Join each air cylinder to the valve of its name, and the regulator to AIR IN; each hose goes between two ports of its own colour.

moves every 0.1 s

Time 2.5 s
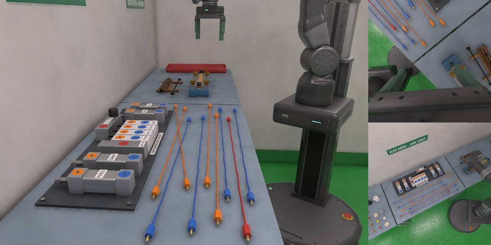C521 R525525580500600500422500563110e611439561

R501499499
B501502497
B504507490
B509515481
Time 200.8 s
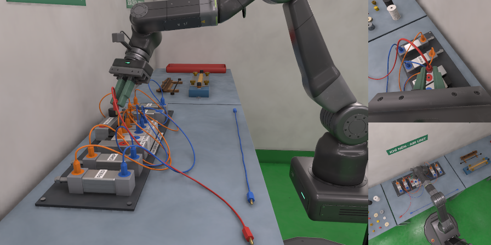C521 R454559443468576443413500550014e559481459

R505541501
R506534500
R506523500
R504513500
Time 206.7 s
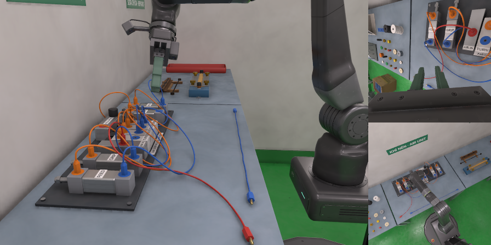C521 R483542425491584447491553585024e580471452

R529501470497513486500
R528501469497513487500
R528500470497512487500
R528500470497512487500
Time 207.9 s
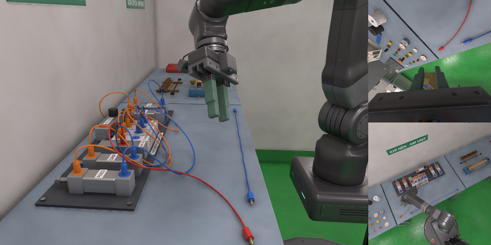C521 R517548387507577437568543560024e597466447

R515523485497512487500
R512527489497512487500
R510530491497512487500
R509534493497513487500
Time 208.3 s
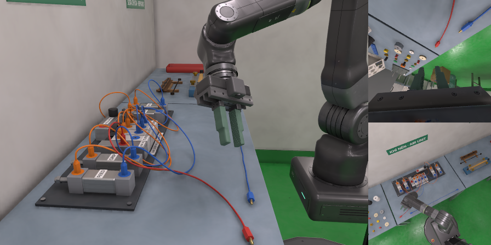C521 R522558381510573432583532546024e593467445

R508537495498513487500
R507537495498512487500
R506535495497512487500
R505533494497512487500
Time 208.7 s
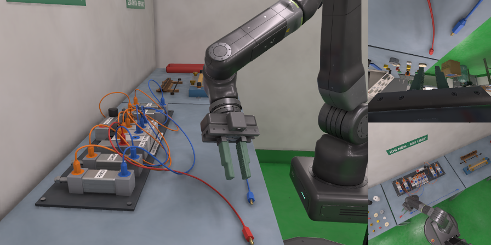C521 R526574378511568428595515528024e584470441

R503526495498511489500
R502517496498508492500
R502508498499504496500
R501503500500502499500
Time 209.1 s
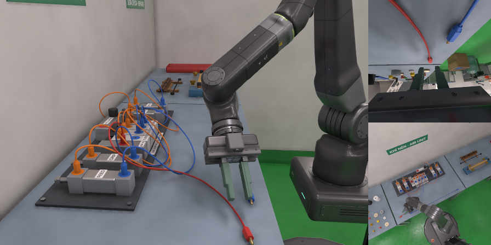C521 R527585376510564424599500513024e577473438

hold
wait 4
R500499501
hold
R501499501
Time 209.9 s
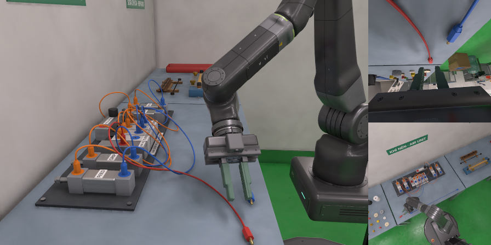C521 R527585376509564424599500512024e577473438

hold
hold
R502503493
R503508486
R504512480500499500500
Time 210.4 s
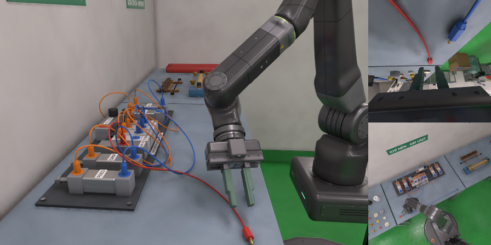C521 R527587372509565424599500513024e576474436

R504513478
R503513482
R502513488
R502510493499500500500
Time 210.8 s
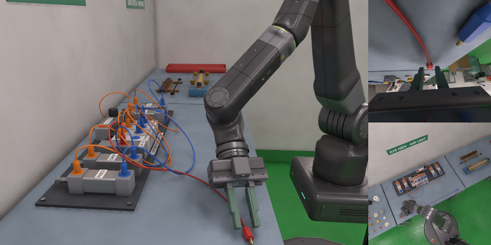C521 R528593365510565424599500513024e572477431

R501507497
hold
R501500500
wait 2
R501499501500500500476
hold
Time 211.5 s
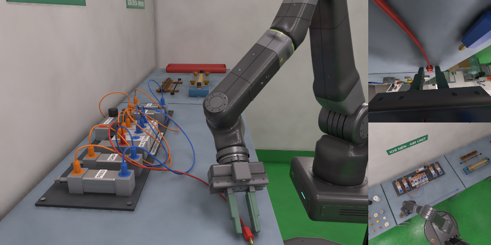C521 R529595364510564424599500513024e571478429

hold
hold
hold
hold
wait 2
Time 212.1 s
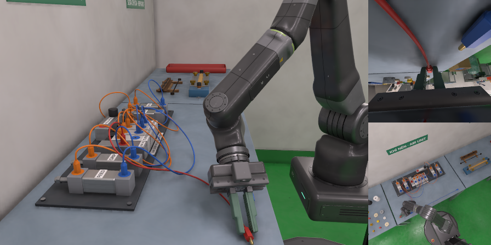C521 R529595364510564424599500513014e571478429

R500491503502500500500
R499481507504500501500
R497469512507499502500
R494461515510499502500
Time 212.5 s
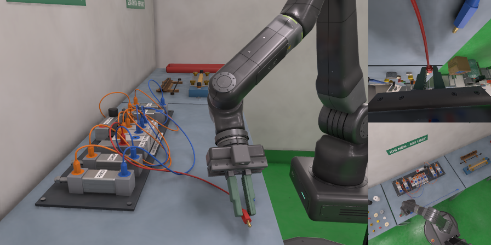C521 R527585368510570429599501514014e578474433

R490457518513499502500
R486456520515499503500
R484456522517499504500
R483456523518499504500
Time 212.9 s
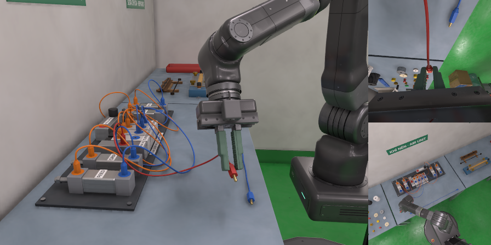C521 R521565376507585448599502516014e590469439

R481459524518499504500
R479463526518499503500
R476468529517499503500
R474473531516499503500
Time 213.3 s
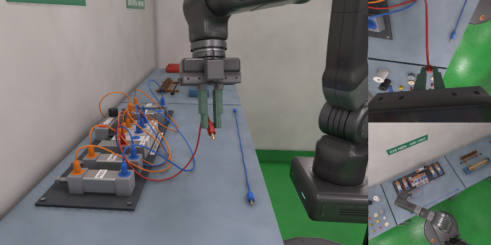C521 R512551387503595469598502517014e592468440

R472479534515499503500
R470484536515499503500
R467490538514499503500
R465495540513499503500
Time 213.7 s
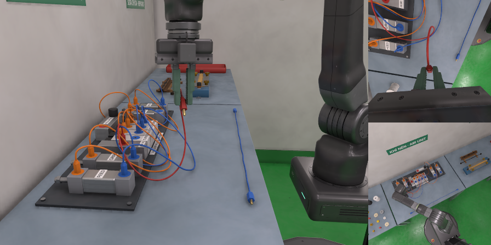C521 R497544404499600493598503519014e585470438

R464498541513499502500
R464498542512499502500
R463499542512499503500
R463498542513499503500
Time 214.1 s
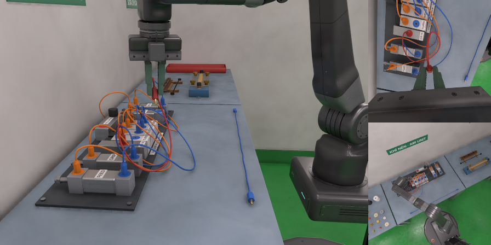C521 R480543423495599512598502521014e574475437

R464498542513499503500
R464498542512499503500
R464498542512499503500
R463498542513499503500
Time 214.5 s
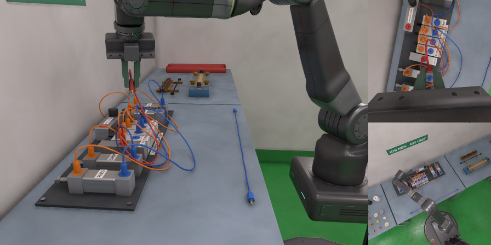C521 R463542441491595530597502523014e561482437

R464497541513499503500
R464497541512499503500
R464497542512499503500
R463497542513499503500
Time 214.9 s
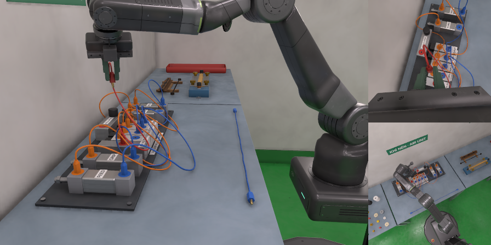C521 R447541459488587547597501524014e547492439

R464497541513498503500
R466500539512498503500
R472509532510499503500
R479520523507500502500
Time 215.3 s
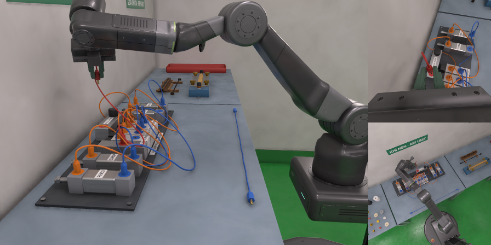C521 R432544475484578560597500526014e534505442

R489533513504500501500
R497544505
R502547500
R504544500
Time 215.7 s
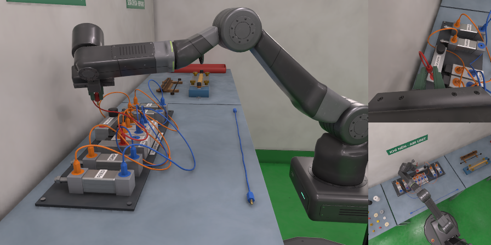C521 R431563477484576562597500526014e531508443

R506538500
R506531499
R505521499
R504512500
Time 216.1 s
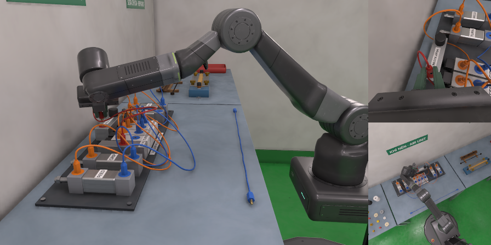C521 R433575477483576562597500526014e531508442

R503505500
hold
hold
hold
hold
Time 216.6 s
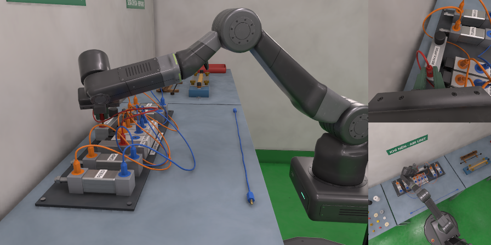C521 R433576477484577562597500526014e531508442

R501502500
R502505499
R502507499
R501507500
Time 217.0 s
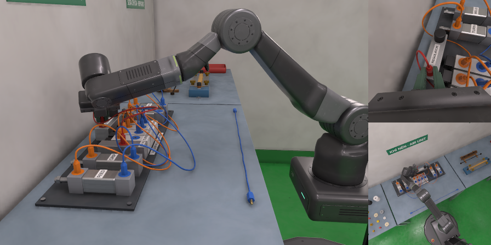C521 R433579476483577562597500526014e531509442

R501504501
hold
hold
R501507501
R501512501498500499500
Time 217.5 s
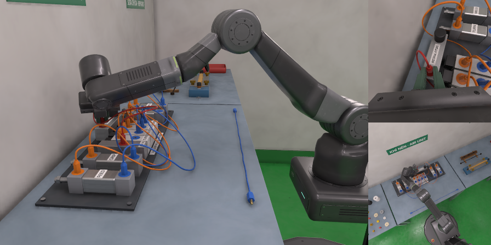C521 R433579476483576563597500526014e531509442

R501516501497500499500
R501517501497500499500
R501521501
R500523502496500498500
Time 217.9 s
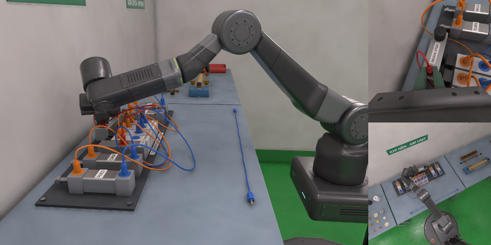C521 R433581476483576562597501526014e530510442

R500520502
hold
hold
R500517501
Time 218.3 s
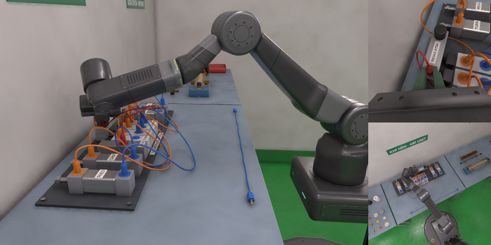C521 R433582476483577562597501526014e530510442

R501512501498500498500
R501506501499500499500
R501501500500500499500
R501497500
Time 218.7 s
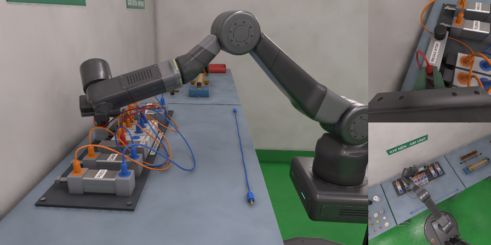C521 R433582476483577562597500526014e530510442

R501496500501500500500
hold
hold
R501496500500500500510
hold
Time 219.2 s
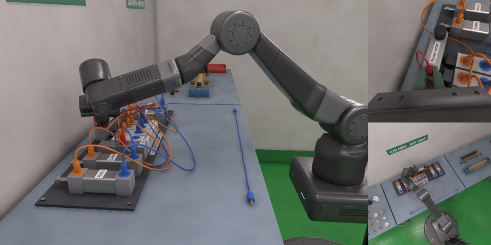C521 R433582476484577562597500526014e530510442

hold
hold
R501500500
R501494498
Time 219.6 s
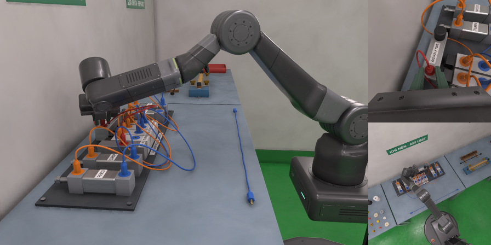C521 R433580476484577562597500526024e530509442

R502486495
R504474491497500500500
R505464489494501500500
R504455490491502500500
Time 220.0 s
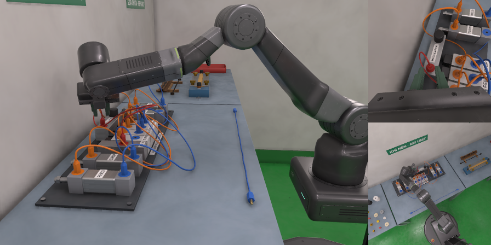C521 R434572473484578560597500526024e533506441

R504453491488502499500
R506453492487502499500
R509456491487503499500
R516464487487503498500
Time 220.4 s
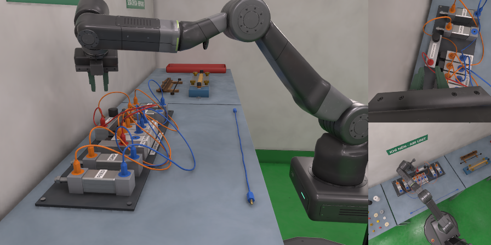C521 R436552469486588546597504522024e536502443

R524474483487502498500
R534484479487502499500
R542493476487502499500
R546499474487502499500
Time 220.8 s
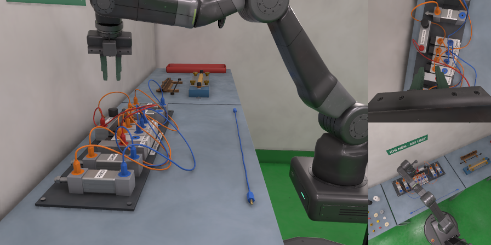C521 R450542459490596525598506517024e548489444

R548501473487503499500
R549502472487503499500
R549501472487502499500
R548501472487502498500
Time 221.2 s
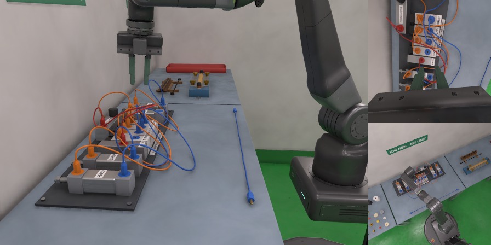C521 R471543447491599507599508512024e569476446

R548501472487502498500
R548501472487502499500
R549500473487503499500
R548500473487503498500
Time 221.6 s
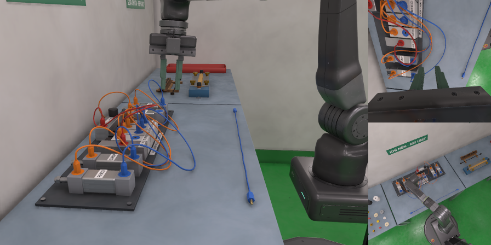C521 R493544434493599487599508507024e588468449

R548501472486502498500
R548501473487502499500
R547501473487502499500
R543505475487502499500
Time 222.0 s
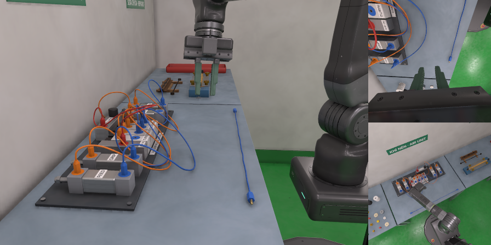C521 R514545422494595468600507502024e606464453

R539511478487502498500
R534519480487502498500
R528526483487502499500
R522534487487502499500
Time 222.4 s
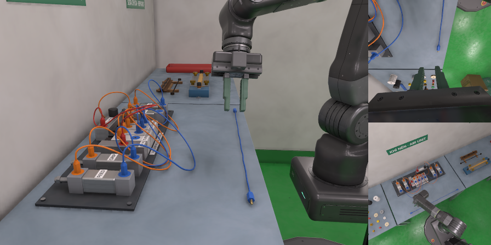C521 R529553413494587450600505498024e617464456

R517541491487502499500
R513546493487502499500
R510548493487502499500
R508544493487502499500
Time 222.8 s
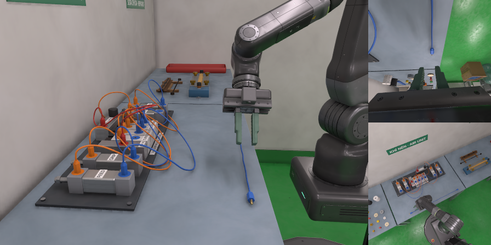C521 R535570409494577436600503494024e607464454

R505536493488502499500
R503524494491502499500
R501513496494501499500
R501505498
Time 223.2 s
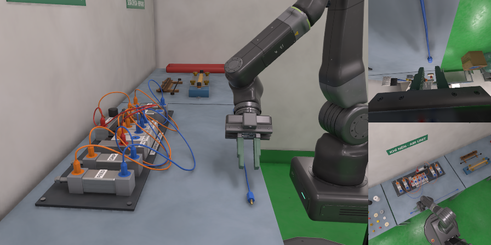C521 R537584406493565424600500490024e592467452

R500501500499500500500
R501500500
hold
hold
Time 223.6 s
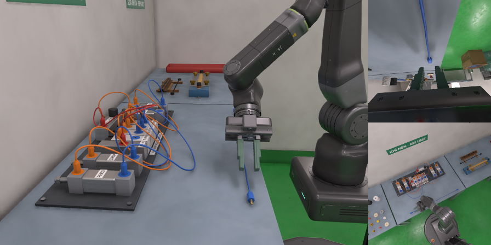C521 R537585406493564424600500490024e591467452

hold
R499503493
R499508485
R499512480
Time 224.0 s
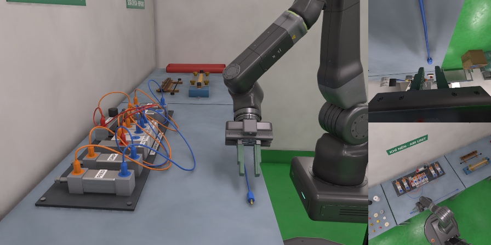C521 R537587403493564424600500490024e589468451

R498513478
R499514482
R500513488
R500510493
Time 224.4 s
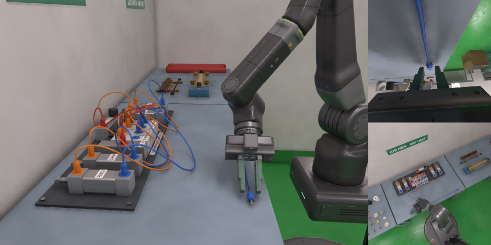C521 R536593394493565424600500490024e582470446

R500507496
hold
hold
hold
R500500501500500500476
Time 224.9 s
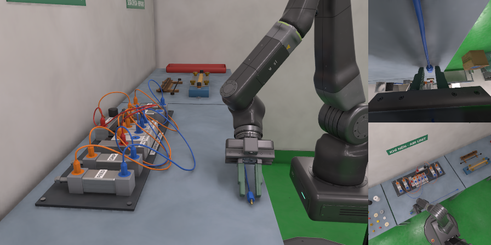C521 R536595394493564424600500490024e580471445

hold
hold
R501499500
hold
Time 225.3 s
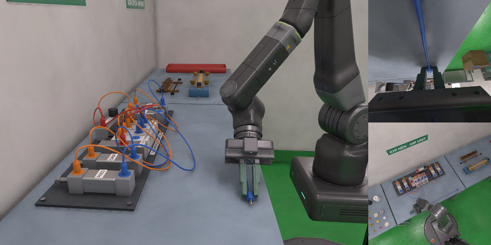C521 R536595394493564424600500490014e579471445

hold
hold
hold
R500492503501500500500
R500482506503500501500
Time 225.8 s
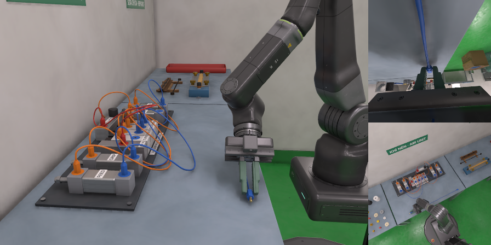C521 R536592394493565425600500490014e581471446

R498470509507499501500
R494462513510498501500
R489458515513497502500
R485457516515496502500
